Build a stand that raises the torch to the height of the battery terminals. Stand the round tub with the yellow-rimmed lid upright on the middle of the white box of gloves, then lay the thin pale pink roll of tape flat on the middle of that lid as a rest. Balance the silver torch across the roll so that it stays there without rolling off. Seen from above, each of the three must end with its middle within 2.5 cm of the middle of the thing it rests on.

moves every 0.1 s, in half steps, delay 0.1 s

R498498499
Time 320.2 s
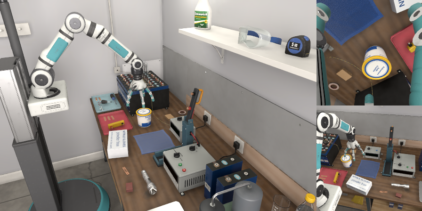C526 R462670611500600500464500593158t500410647i585472647m553573647r447573647l415472647e387543589

R499502504t500504500i496501500m498497500r502497500l504501500
R499510517t500507500i493502500m496494500r504494500l507502500
R500520531t500510500i491503500m494492500r506492500l509503500
R502528545t500505500i499500500m499499500r501499500l501500500
R502536558t500507502i490504503m494491503r506491503l510504503
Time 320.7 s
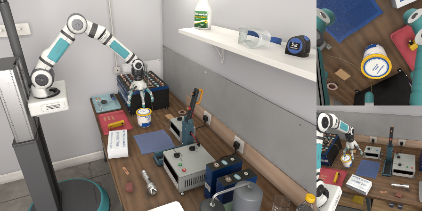C526 R462674616500600500464500593146t500419647i577475647m548566647r452566647l423475647e388544591

R503544569t500496500i499500500m500499500r500499500l501500500
R504554578t500499499i498501499m499498499r501498499l502501499
R503560582t500501499i501500498m500501498r500501498l499500498
R502562577i501500499m500501499r500501499l499500499
R503560567t500511502i485505502m491488502r509488502l515505502
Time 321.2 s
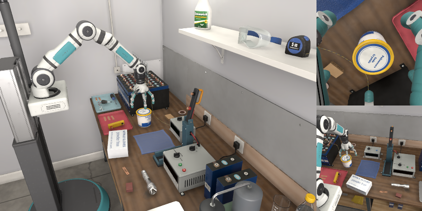C526 R464690638500600499464501593141t500421647i575476647m546563647r454563647l425476647e396558605

R501554552t500501500i499500500m500499500r500499500l501500500
R501546540t500505500i492503501m495493501r505493501l508503501
R501536527t500496498i506498498m504505498r496505498l494498498
R501528514t500497499m503504499r497504499
R499516504
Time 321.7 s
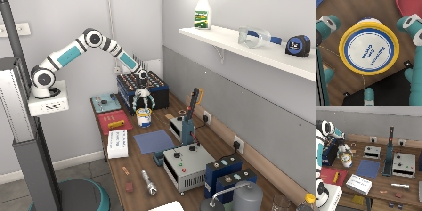C526 R465701648500600499464500593132t500425647i569478647m543559647r457559647l431478647e400567611

R497504500
R498498499
hold
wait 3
R498494496
hold
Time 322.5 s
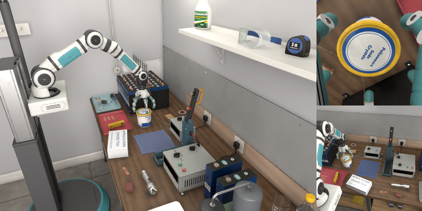C526 R465703649500600500464500593139t500422647i573476646m546562647r454562647l427476646e401569612

hold
hold
R500510497
R500522497
R500534497
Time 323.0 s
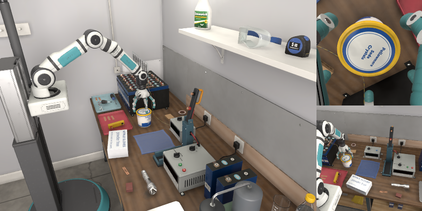C526 R465703649500600500464500593139t500422647i573476646m546562647r454562647l427476646e401569612

R500540497
R497550497
R498552499
R501548498
R500540497
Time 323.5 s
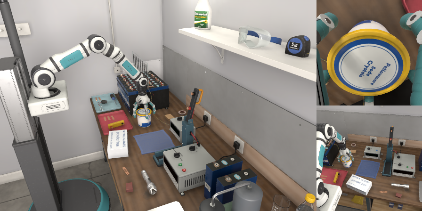C526 R465715649500600500464500593139t500422647i573476646m546562647r454562647l427476646e404578614

R500530497
R498520499
R498508499
hold
hold
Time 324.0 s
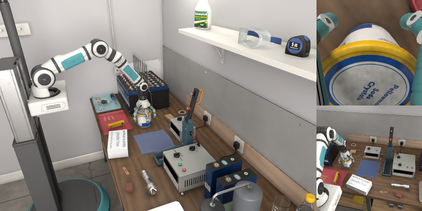C526 R465723649500600500464500593139t500422647i573476646m546562647r454562647l427476646e406583615

Rt500506500i496501500m498498500r502498500l504501500
R500498497t500509500i492502500m496495500r504495500l508502500
Rt500512500i489503500m494493500r506493500l511503500
Rt500509500i489504501m494491500r506491500l511504501
Rt500506500i489504501m493491500r507491500l511504501
Rt500504500i489504500m494491500r507491500l511504500
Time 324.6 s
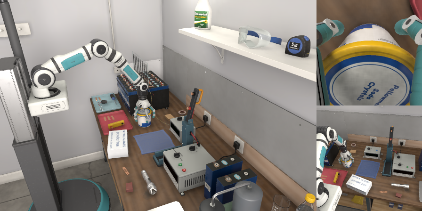C526 R465723649500600500464500593120t500434647i563479646m540556647r460556647l437479646e406583615

Rt500504500i489504500m493491500r507491500l511504500
Rt500506500i489503500m493491500r507491500l511503500
Rt500507500i501500500m496495500r499500500l499500500
Rt500508500i501500500m501501500r499501500
Rt500499500i499501499m499499499r501499499l501501499
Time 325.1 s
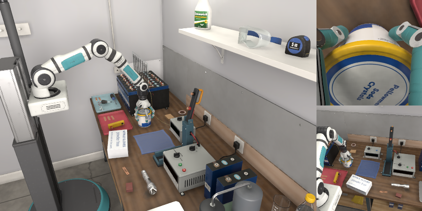C526 R465723649500600500464500593100t500442647i554482647m534547647r466547647l445482647e406583615

Rt500506499i487504498m493490498r508489498l513504498
Rt500514498i477507496m485479496r515479496l524507496
Rt500520496i472509493m481474493r518474493l530509493
Rm482476494r518476494l529510494
Ri473510494
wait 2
R498484496
R496470492
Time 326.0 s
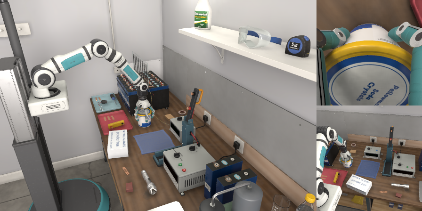C526 R465723649500600500464500593097t500444646i553483646m533545646r467546646l446482646e406583615

R496450489
R491436485
R486418476
R480410461
R470414442
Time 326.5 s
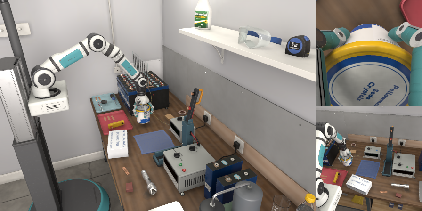C526 R463711645500600500464500593097t500444646i553483646m533545646r467546646l446483646e403572612

R460428426
R454448414i473510494m481477494l529509494
R452466404
R447484400
R447492400
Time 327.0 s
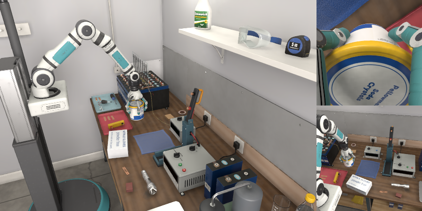C526 R452695626500600500464500593097t500444646i553483646m533546647r467546646l446482646e394553600

R447494400
R447494400
R444494401
R446496402
R452500410
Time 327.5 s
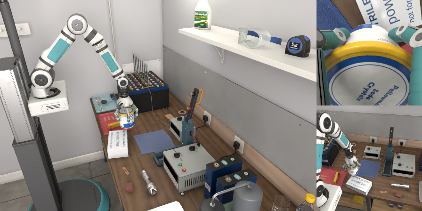C526 R438695599500600500464500593097t500444646i553483646m532546647r466546646l446482646e389544587

R457504419
R465506433
R470506448
R479506462
R485504475
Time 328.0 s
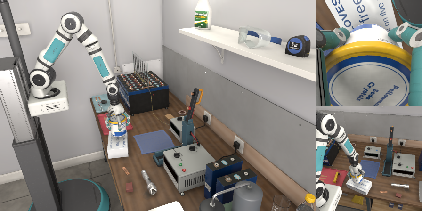C526 R428697580500600500464500593097t500444646i553483646m532546647r466546646l446482646e387541577

R492500488
hold
R498494499
hold
R498496499
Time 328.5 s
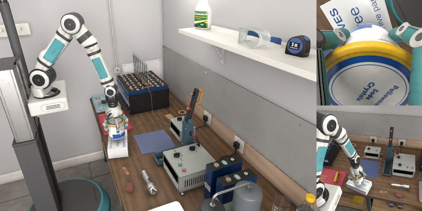C526 R426699576500600500464500593097t500444646i553483646m532546647r466546646l446482646e388542575

R498506499i474511494m482477493l529510494
R500516500
R499522502
R499520502
R498516499
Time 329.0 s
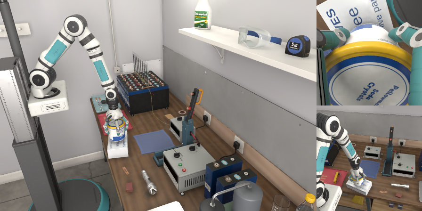C526 R426704577500600500464500593097t500444646i553483646m532546647r466546646l446482647e392545575

R498512499
R498504499
hold
hold
R498494499
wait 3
R498498499t500511498i484506497m488486497r512486497l518506497
Rt500502500i497501500m498497500r502497500l503501500
Rt500499500i501500500m500501500r500501500l499500500
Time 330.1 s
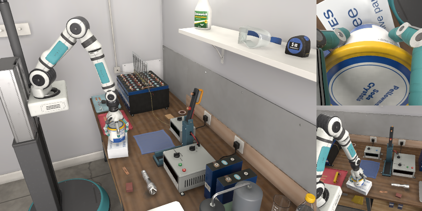C526 R426706576500600500464500593099t500442646i554483646m533547647r466547647l444482647e394547575

hold
Rt500499500m500501500r500501500
Ri501500500l499500500
Rt500496500i504499500m502503500r498503500l497499500
Rt500492500i508497500m505506500r495506500l492497500
Rt500490500i510496500m507508500r494508500l490497500
Rt500490500i511496500m507509500r493509500l490496500
Rt500490500i510496500m507509500r494509500l490497500
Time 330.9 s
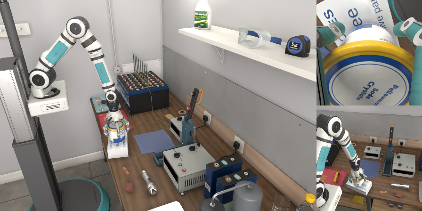C526 R426706577500600500464500593118t500433646i563480647m539554647r461554647l435479647e394547575

Ri507498500r496506500l494498500
hold
Rt500498500
hold
hold
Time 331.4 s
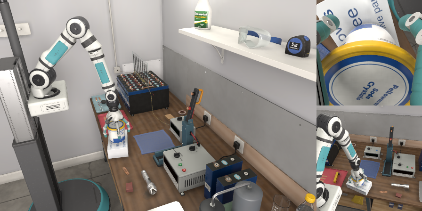C526 R426706577500600500464500593135t500424646i571477647m544561647r456561647l428477647e394547575

R498494499
R498482499
R497466500
R497448500
R500430500
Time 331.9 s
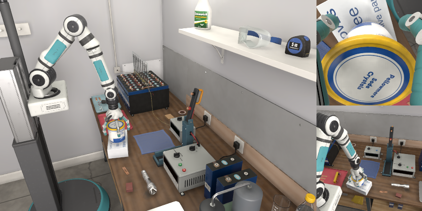C526 R426701577500600500464500593136t500424646i571477647m544561647r456561647l428477647e391544575

R502414501
R513410513500496497500
R535420536496486489500
R557440557492476481500
R570458569491472480500
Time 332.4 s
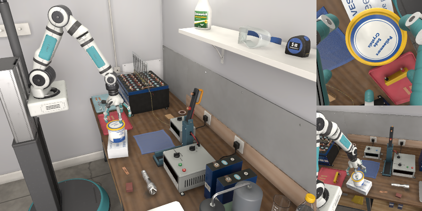C526 R431680582506600498458504591136t500424646i571477647m544561647r456561647l428477647e374533577

R575472576492472478500i501499500l499500500
R578482579490472477500
R576490577490472477500
R578494576492472475500
R578498576493472477500
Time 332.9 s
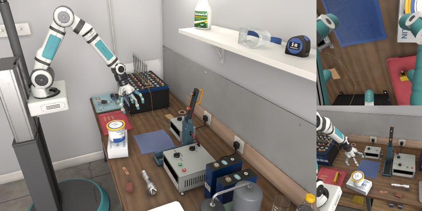C526 R452675602527596493439523576136t500424646i572476647m544561647r456561647l428477647e375534586

R578500576493472477500
R578500576492472475500
R578498576492470475500
R578498576490470477500
R579498574490472477500
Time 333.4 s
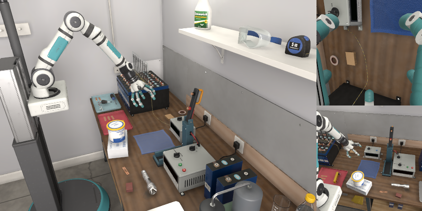C526 R474675623548588495428542555136t500424646i572476647m544561647r456561647l428477647e383542596

R579498574492472475500
R579498574492472475500
R579498574492472475500
R580498573492472475500
R580498573492470475500
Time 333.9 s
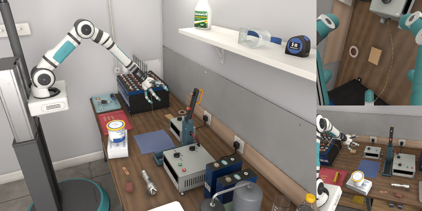C526 R498675647567574504428564529136t500424646i572476647m544561647r456561647l428477647e393556608

R580498573490470477500
R580498573490472477500
R580498573493472477500
R581498571493472477500
R581498571492472475500
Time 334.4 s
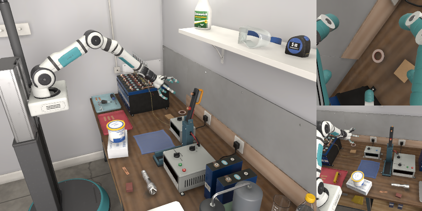C526 R520675668578560518439579505136t500424646i572476647m544561647r456561647l428477647e402574615

R580498570492472475500
R574498565492474478500
R567498554492476481500
R554498544495480483500
R543498532497486487500
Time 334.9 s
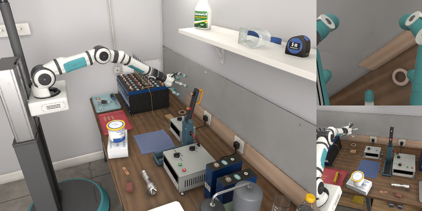C526 R537675684582548531453587487136t500424646i572476647m544561647r456561647l428477647e408594618

R534498522498490490500
R521496512498492493500
R507496503
hold
hold
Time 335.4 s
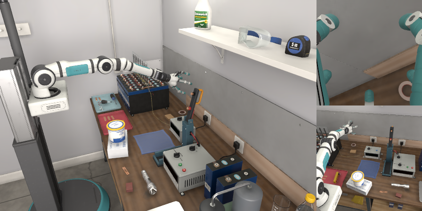C526 R544674690582544536460590482136t500424646i572476647m544561647r456561647l428477647e409610618

hold
hold
hold
R497502495
R497512495e500520500
R495526496e501532498
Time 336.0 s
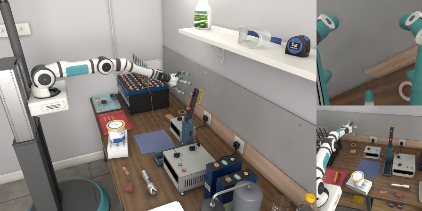C526 R544675690582544536460590482136t500424646i572476647m544561647r456561647l428477647e409611618

R497538497e500544500
R497544497e500552500
R497546495e500552500
R497538495e500544500
R495534496e500540500
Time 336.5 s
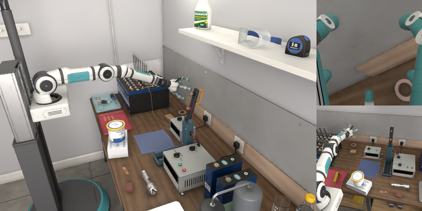C526 R544687690582544536460590482136t500424646i572476647m544561647r456561647l428477647e409623618

R495534496e500538500
R495536496e500542500
R497532495e501536498
R497532495e500538500
R495534496e500540500
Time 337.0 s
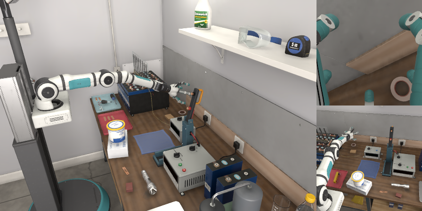C526 R544697690582544536460590482136t500424646i572476647m544561647r456561647l428477647e409633618

R495530496e502534501
R497532497e500538500
R495536496e503542500
R495534496e499536502
R497532497e500538500
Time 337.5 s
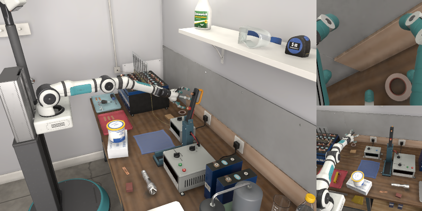C526 R544707690582544536460590482136t500424646i572476647m544561647r456561647l428477647e409643618

R495536496e503542500
R497530495e501534498
R497518495e503522500
Re503512500
Re502504501
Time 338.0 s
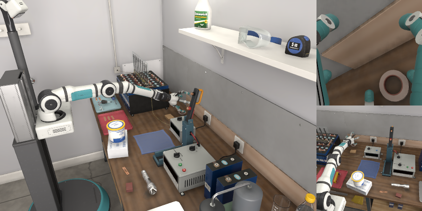C526 R544715689582544536460590482136t500424646i572476647m544561647r456561647l428477647e409651618

R497494497e500502500
hold
hold
R497508497
R500520497
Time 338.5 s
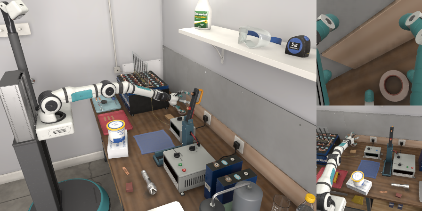C526 R544714690582544536460590482136t500424646i572476647m544561647r456561647l428477647e409651618

R500528497
R498526496
R497522497
R497516497
R497510497
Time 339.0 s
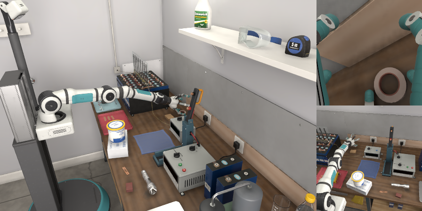C526 R544722690582544536460590482136t500424646i572476647m544561647r456561647l428477647e409660618

Rr499501500
hold
Rm500502500r499502500
Rt500502500i499501500m499501500r501500500l501500500
R495504496t500506500i496502500m497497500r503497500l504501500
R495506496t500509500i492503500m495495500r505495500l508502500
